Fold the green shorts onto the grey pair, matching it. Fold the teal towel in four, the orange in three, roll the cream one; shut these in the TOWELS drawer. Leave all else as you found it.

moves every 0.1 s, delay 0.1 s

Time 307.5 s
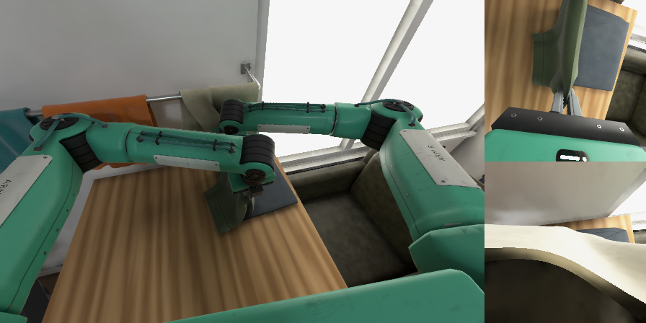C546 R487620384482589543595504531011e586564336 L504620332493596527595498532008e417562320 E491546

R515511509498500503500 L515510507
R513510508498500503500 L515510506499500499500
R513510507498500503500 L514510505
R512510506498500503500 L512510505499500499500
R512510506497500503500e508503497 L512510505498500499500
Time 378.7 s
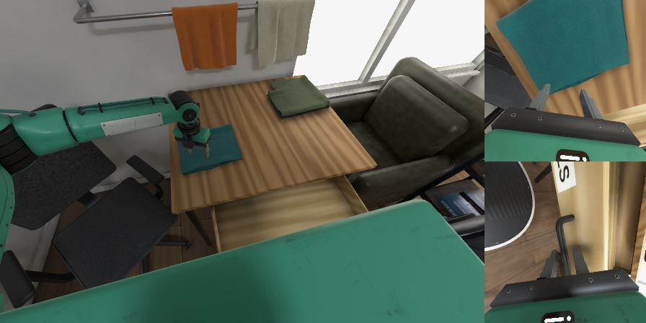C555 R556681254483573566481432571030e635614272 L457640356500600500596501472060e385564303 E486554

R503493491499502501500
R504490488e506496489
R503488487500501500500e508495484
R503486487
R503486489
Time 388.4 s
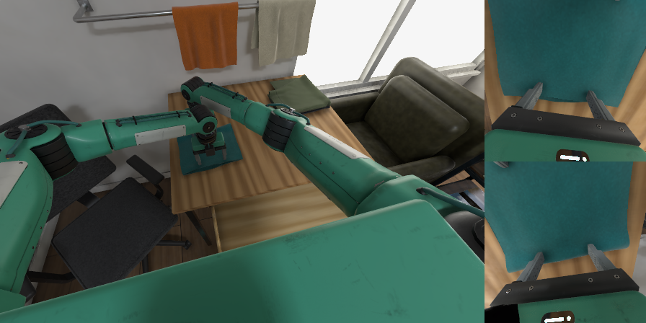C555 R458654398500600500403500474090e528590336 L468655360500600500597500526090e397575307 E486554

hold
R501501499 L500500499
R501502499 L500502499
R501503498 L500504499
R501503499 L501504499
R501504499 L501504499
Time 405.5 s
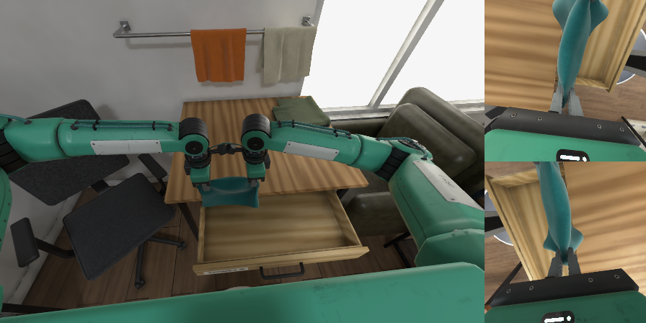C549 R509630337500600501491500600011e599589324 L470630334500600500509500400011e382559310 E494549

R500500497504500500500 L500500497504500501500
R501501496508500501500 L500501495508500501500
R501502493510501501500 L501502494510501501500
R501502492511501502500 L501502492511501501500
R500503492512500502500 L501503491512500501500
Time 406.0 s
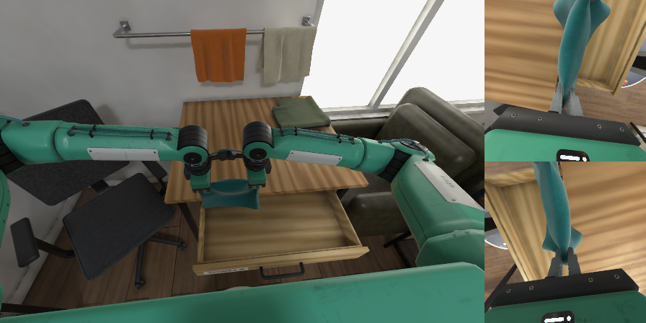C549 R509631335499599514492486599011e601589323 L470631332499599513509513401011e381559309 E494549

R501504491513500501500 L501504490513500501500
R501504490513500501500 L501505490514500501500
R501505490513500501500 L501505489514500501500
R501505490514500502500 L501504489513500501500
R500504490514500502500 L501504490513500502500
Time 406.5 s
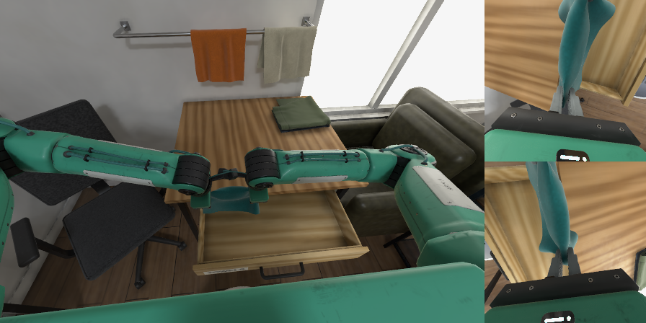C549 R510634331497594534492466594011e602592322 L470633327497594534508534406011e382561310 E494549

R500504491513500502500 L500505491513500502500e509506505
R500505492512500501500 L501506492513500501500
R501505493512500501500 L501505493512500501500
R500506495511500501500 L500506495511499501500
R500509498508500501500 L500509497508499501500
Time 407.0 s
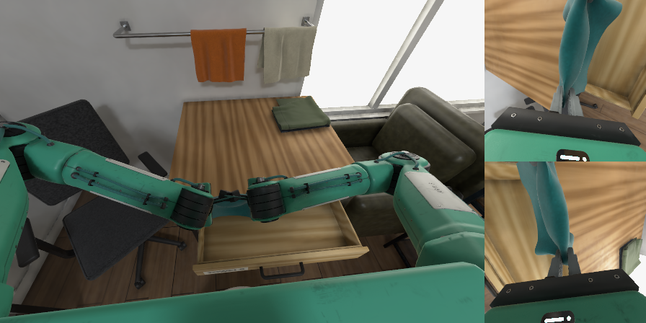C549 R510636327495584554493445583011e601596320 L471636324495584554508554416011e386566312 E494549

R500513499506500501500 L500513499506500501500
R500516500505500500500 L500516500505500500500
R500519500504500500500 L500518500504500500500
R500520500504500500500 L500520500504500500500
R500521500504500501500 L500521500504500500500e506513500
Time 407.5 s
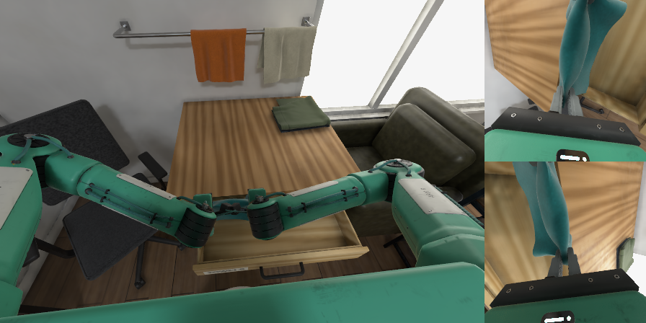C549 R510646328495578563493437578011e601602317 L471646324494578562508563422011e389575312 E494549

R500522500504500501500 L500522500504500501500
R500522500504500500500 L500522500504500501500
R500521500504499500500 L500522500504500500500
R500520500504500501500e500506496 L500520500504500500500
R500518500503500501500e499506497 L500518500503500500500
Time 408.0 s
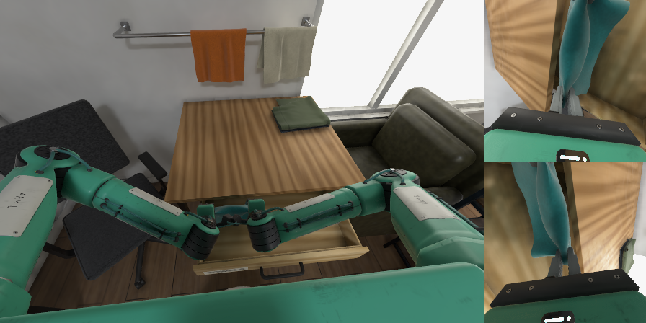C549 R510657328494574567493433574011e601606314 L470658324494574567507567426011e392582312 E494549

R499516500503500500500 L500516500503500500500
R500513500503500500500 L500513499503500500500
R500510499503500501500 L500510499503500500500
R500505499
R500501499501500500500 L500501499
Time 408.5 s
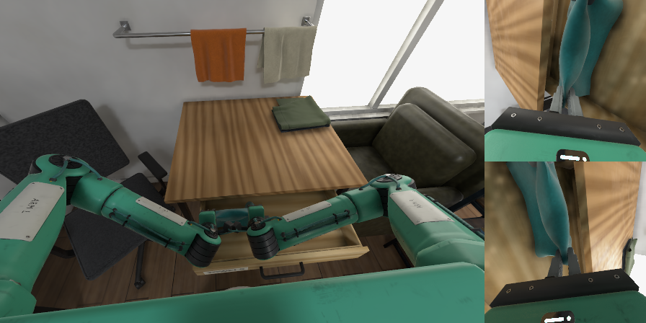C549 R510665328493571570494429571011e601610312 L470665325493571570507571429011e394588311 E494549

hold
hold
hold
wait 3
R500500499501500500500 L500501499
R500502498 L500502498
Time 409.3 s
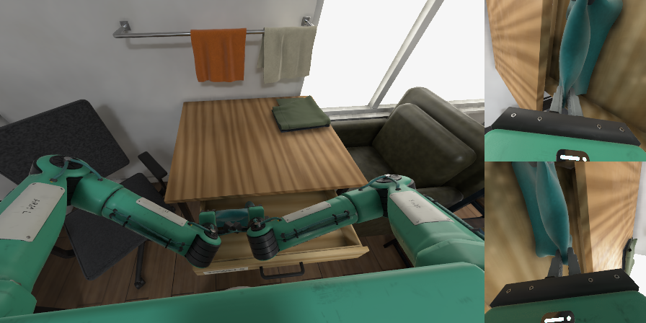C549 R510665328493571570494429570011e601610312 L470665325493571570507570429011e394588311 E494549

R500503497 L500503497501501501500e503500501
R500502496 L500503496e504501501
R500502494 L500502493500500500500e502502500
R501502491500500499500 L501502490
R501501488499500499500 L501501488499500500500
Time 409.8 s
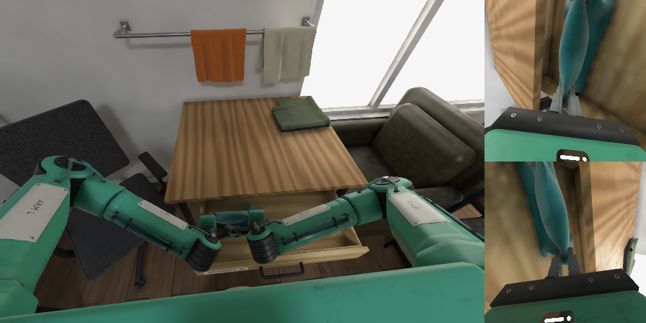C549 R510667326493571570494429570011e600611311 L470667322493571570506570429011e395589311 E494549

R501501485 L501501486
R501501485499500500500 L501501485499500500500
R502501485 L501501485499500500500
R502501485499500500500 L502501485499500500500
R501502486499500500500e499502499 L502501486499500500500e504504500
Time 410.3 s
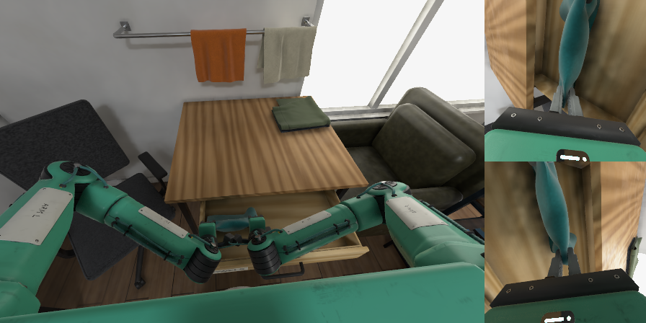C549 R510668318494573568493431572011e600615309 L471668315494573568506569427011e396594310 E494549

R501502488499500500500 L501502487499500500500
R501502490499500500500 L500503490498500500500
R501504492497500500500 L500504492497500500500
R500506495496500499500 L500506495497500500500
R500508496496500499500 L501508496496500499500
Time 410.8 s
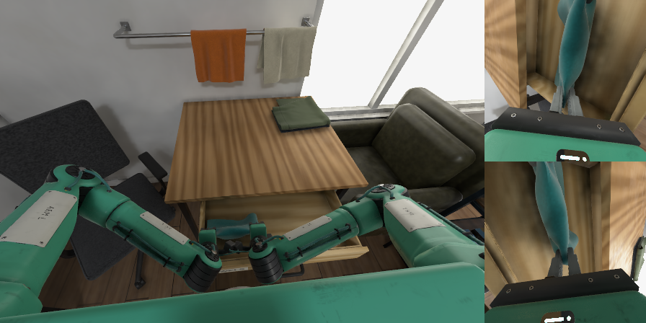C549 R511670314494576565493435575011e600616308 L472671310494576565506566425011e397596309 E494549

R500509496496500500500 L500509496496500499500
R501508497496500500500 L500508496496500500500
R501506497497500500500 L500506497496500500500
R500503498498500500500
L500501499
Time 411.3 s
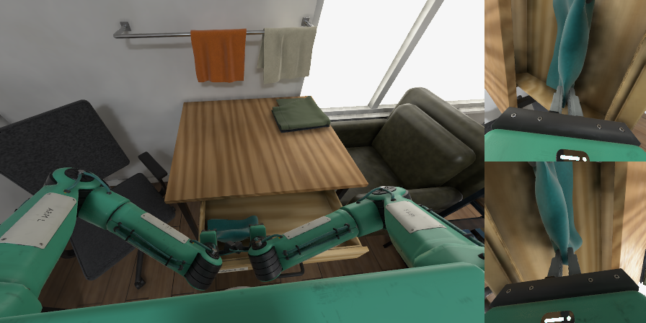C549 R511674312494579561493439579011e600617307 L472674309494580560507561421011e396597308 E494549

L500500499
hold
L500499499499500500500
R500501498498500499500 L500501498498500500500
R500504496496500499500 L500503497497500499500
R501506495495500499500 L500505496495500499500
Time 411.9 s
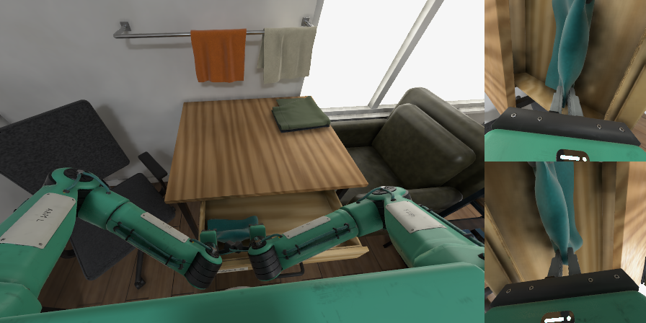C549 R511675312495581559492441580011e600617307 L472675308494581559507559420011e395597308 E494549

R501507495495500500500 L501507495495500499500
R501508494494500500500 L501508494495500500500e501500501
R501509494495500499500 L501509493496500499500e500500501
R501510495496500499500 L501510494496500499500
R500510495497500500500 L500511494497499499500
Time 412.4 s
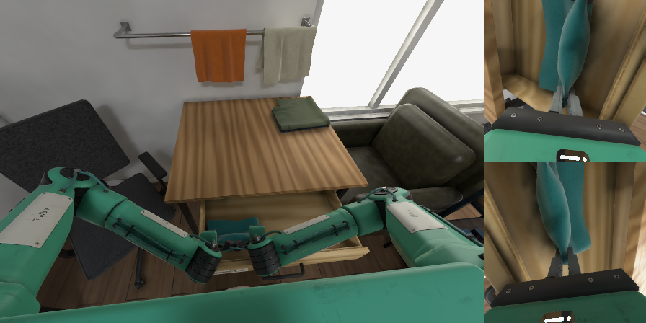C549 R511678310496586550492450586011e601617307 L472678306495587550507550414011e395596308 E494549

R501511496498500500500 L500511496499499499500
R501510497499500500510 L500510497501499500510
R501508498501500500503 L500508498503499500503
R500506500504500500510 L500506499504499500508
R500505500
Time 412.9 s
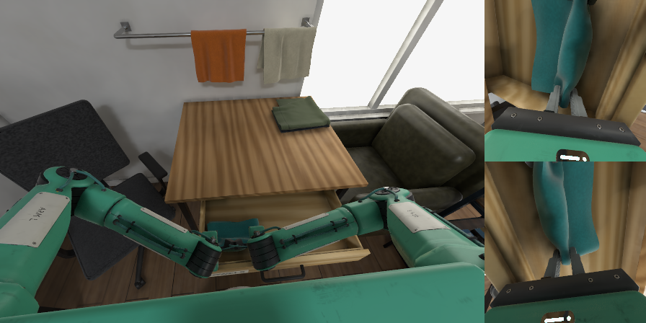C549 R511680307496591541491458591015e602617307 L472680304496591541507541409016e394595308 E494549

R500504500e498502500 L500504500506499500500
R501501497e498501501 L500500497
R501496495 L500496495
R501491493 L500491492
R501486491 L501486490
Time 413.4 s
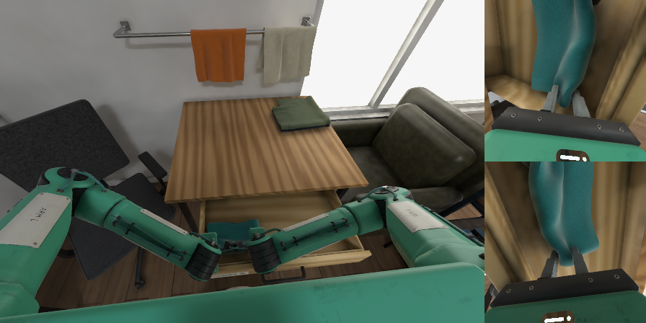C549 R512679305496590543491457590028e601617307 L472679302496590543508543410029e394596307 E494549

R501484489 L501484490
R501484490501500500503 L501484491
R500483492 L501484492
R500483494500500500503 L500483494500500500504e501493503
R502482498 L499482497e499488505
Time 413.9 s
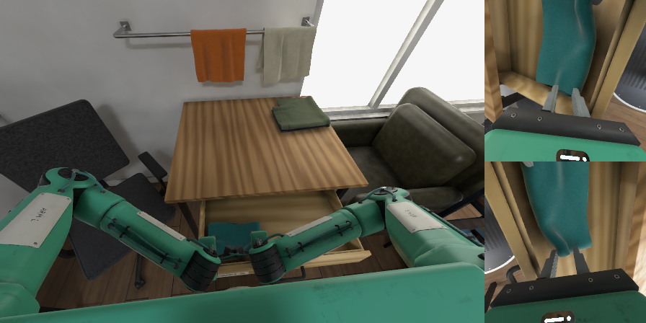C549 R512670301496589545491455589032e600617307 L473670297496589545508545411028e394595308 E494549

R503480501 L497480500
R504478503 L495478503
R505476504500500500504 L494476503500500500504
R506475505e505486508 L493475504
R506476505 L493476504
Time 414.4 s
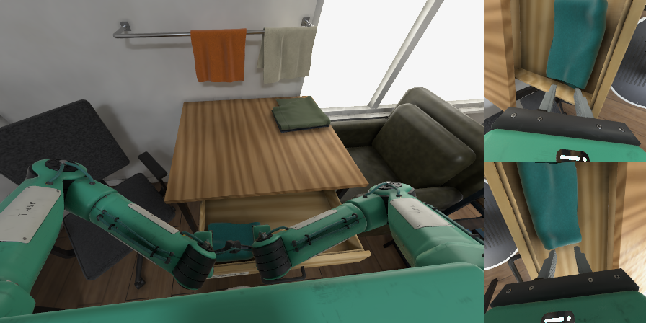C549 R514660302496589545491455589036e602613309 L471660298496589545508545411036e392589309 E494549

R506477505 L493477504
R505479504500500500504 L494479504501500500504
R504483504 L495483503
R503487503 L496487502e496486501
R502493501 L498492501e498491501
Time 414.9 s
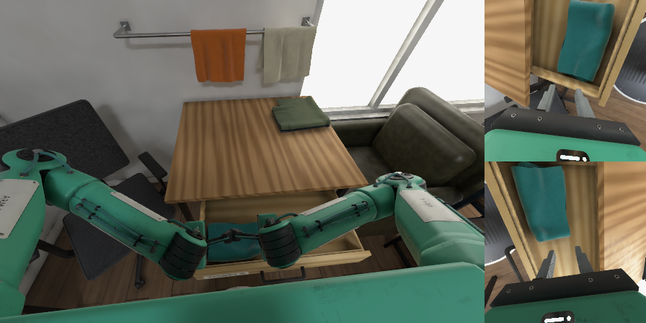C549 R517648305496589545491455589040e605606313 L467648301496589545508545411040e386579310 E494549

R501497500
hold
hold
B503500500
B512500500
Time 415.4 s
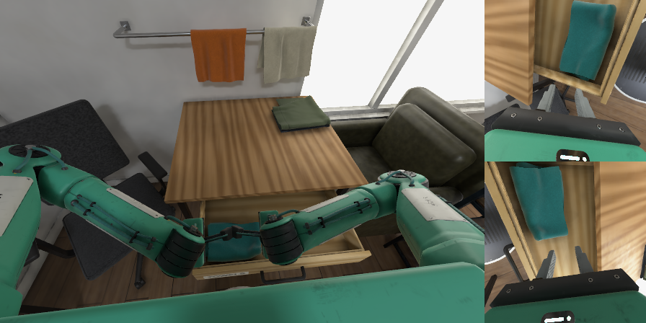C549 R517647306496589545491455589040e605606313 L467647301496589545508546411040e386578310 E494549

B525501499
L500501502 B537501499
B546501499
B552502499
B553502499
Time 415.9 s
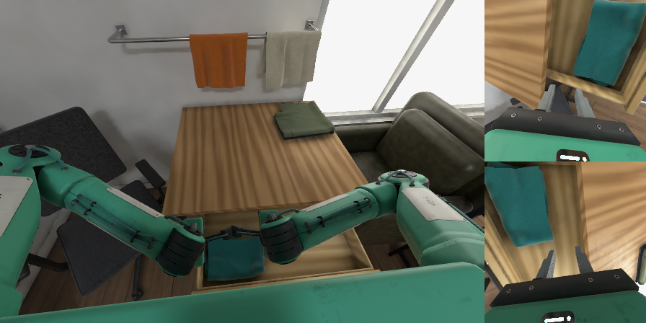C549 R517647306496589545491455589040e605606313 L467647301496589545508545411040e386578310 E494549

B552502499
B546501499
B539501499
B527501500
B514501500
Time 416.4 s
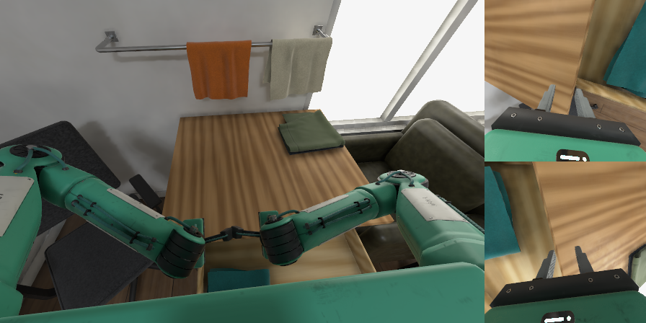C549 R517647304496589545491455589040e605606311 L467647300496589545508545411040e386578308 E494549

hold
hold
hold
hold
hold
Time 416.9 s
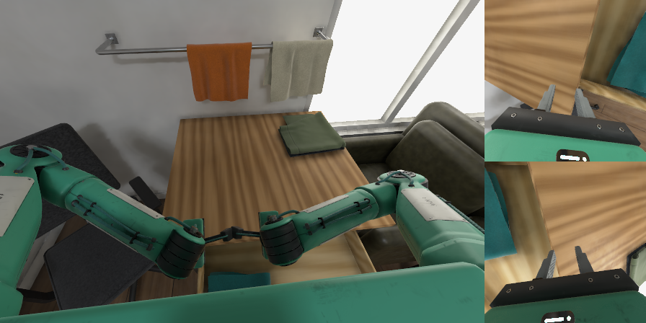C549 R517647305496589545491455589040e605606313 L467647301496589545508546411040e386579310 E494549

hold
hold
R500499500501500500503 L500499500501500500500
R499496507504500500500 L499496507503500500500
R498493515507500501500 L498493515506500501503
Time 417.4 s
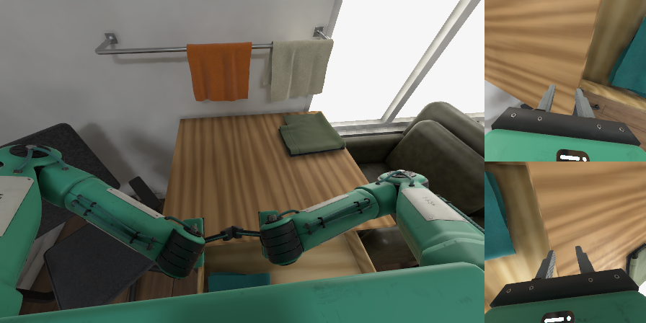C549 R517646307496588547491453588043e605606313 L467646302496588547508547412040e386578310 E494549

R498490521508500501500 L498490521509500501500
R498488525509500501503 L498489525510500501500
R497486529510500501500 L497487530511500501500
R496485533511500501500 L496485533511499501504e497484501
R495484536512500501500 L495484535511499501500e496481501
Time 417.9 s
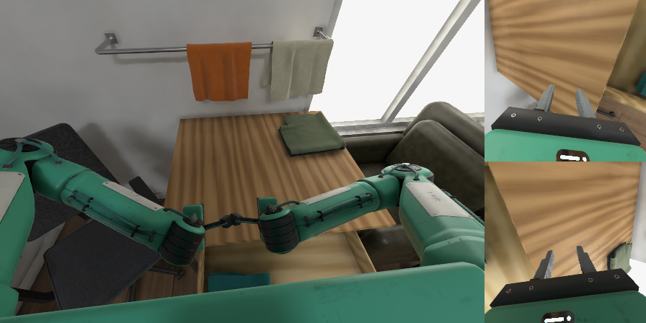C549 R515640321494579561492439578046e606600316 L466640317494579562508562422047e385572310 E494549

R495483537512500502504 L496483537512500501500
R496482538512500502500e503484506 L496483539512500501500
R496481540513500501500e503483507 L496482540512500501504
R495481541513500501500 L495481540513500501500
R495482540513500501503 L495482540513500501500
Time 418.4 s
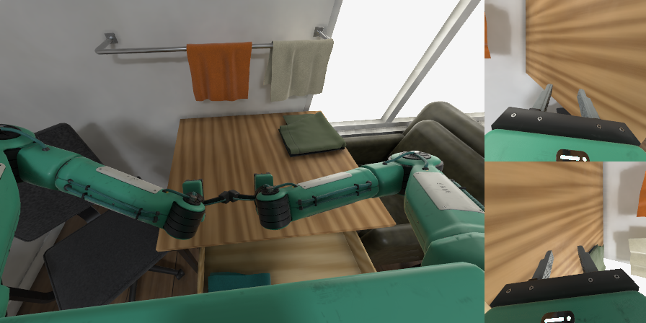C549 R513632341493565576493424564050e607594319 L464632336493565576506576435051e383565310 E494549

R496483539512500502500 L496483539512500502500e499488501
R496483539512499502500 L496483539512500502504e500490501
R496484537513499501500 L497484537513500501500e500493501
R496486534513500501504 L496486534513500501500e501496501
R495487532513500502500 L496488532513500501500e503498502
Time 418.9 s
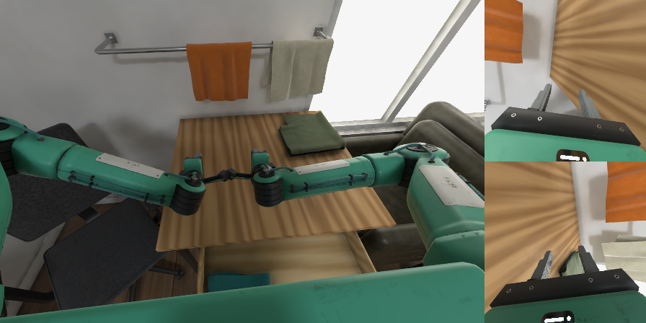C549 R511623364491544590495410543057e607588321 L461623359491544589504590456055e382560310 E494549

R496488531514500502500 L497489532514500501500e504500503
R496490531514500502500 L497490532514500501500
R496490532515500502503 L497489533515500501504
R496490532515500501500e492501504 L497489533515500502500
R496490532515500501500e491500505 L497489532515500502500e510504506
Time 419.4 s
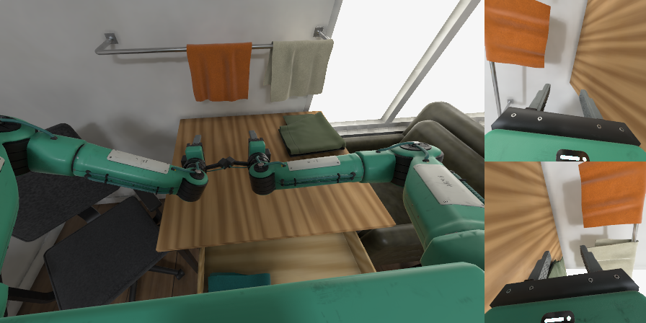C549 R509618382491519598498402518060e604588322 L459618377490519598502598481059e385562312 E494549

R495489533516500502500e489502505 L497489533516500501500e511505506
R496490532516500502503e488504504 L497489533516500501503e512507506
R496491532515499502500e486504505 L497490532515500502500e513508506
R496491531515499502500e485504505 L497489531515500502500e514509507
R495490530515500502500e482505505 L497490530515500501500e515510507
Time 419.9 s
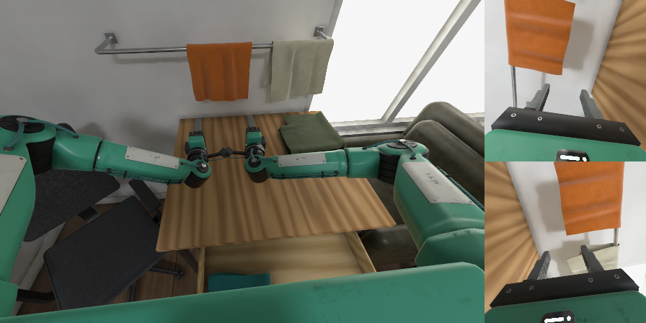C549 R507614398490493599501400493063e599589324 L458613394490493599499600507062e390564314 E494549

R496490529515500502503e480506505 L497490529515500501503e517511507
R496491527515500501500e479506506 L497491528515500501500e519512506
R497492525515500501500e477505506 L498491526515500502500
R497492523514500502500 L498491524514500502500
R497492521513500502503 L497491522513500501503
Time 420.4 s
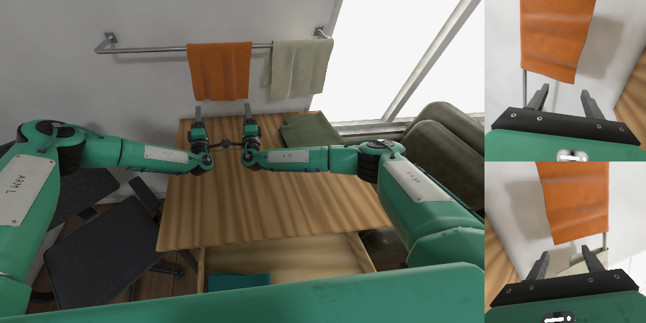C549 R505609414491465593503406465066e589592327 L456608409490465593496594534065e399569318 E494549

R497493518512500501500 L498492519512500501500e516520502
R497493517512500501500 L499492517512500501500e517524501
R498494514511500501500 L499495513511500501500e518521501
R498495510510500501500 L499495510510500501500
R500496505506500501500 L499496505506500501500
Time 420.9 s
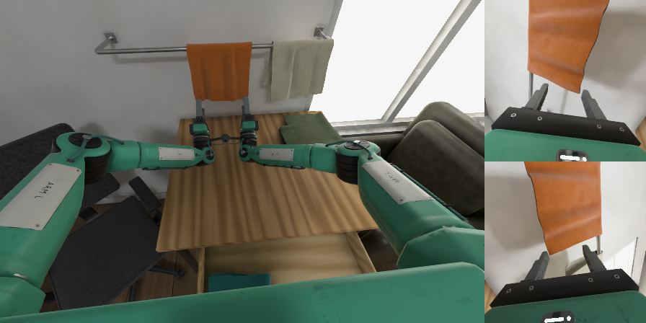C549 R504606424492446583505416446069e577594329 L456605419491446583495584554068e408579319 E494549

hold
hold
hold
R500499499
hold
L500499500
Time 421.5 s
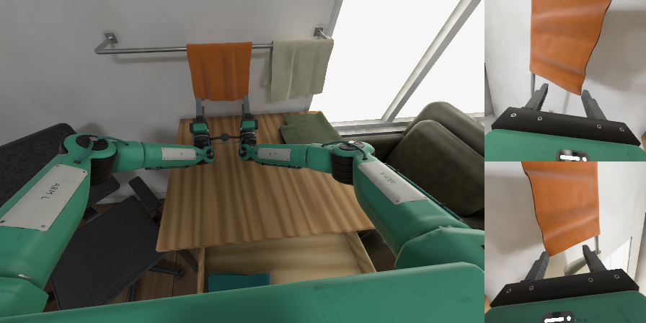C549 R504606425492443582506418443069e573595329 L455605420492443582494582557068e410580319 E494549

R500499499
L500499499
hold
R500499499
hold
R500499499 E505494
E515481
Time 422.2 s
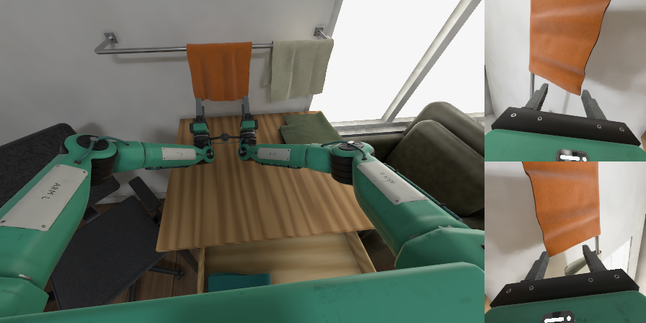C549 R504606425492443582506418443069e573595329 L455605420492443582494582557068e411580319 E494549

E524469
E523470
hold
hold
hold
